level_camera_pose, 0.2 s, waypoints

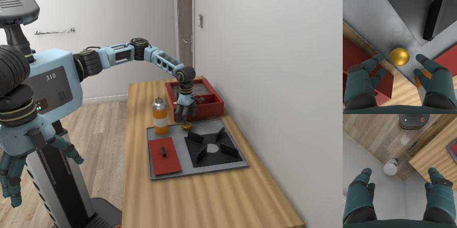R -274 335 342, 0 100 0, 60 0 80, 112, tips 19 -66 131, 19 66 131, -19 66 131, -19 -66 131. L 42 608 973, -1 100 -1, -55 -1 -83, 64, tips 19 40 131, 19 -40 131, -19 -40 131, -19 40 131. Camera 685, -3 52 86, 100 5 0
R431584336500600500560500580112t500500500i500500500m500500500r500500500 L511652493499600499445499417064t500500500i500500500m500500500r500500500

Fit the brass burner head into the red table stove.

L511653493500600499445499417063t500500499
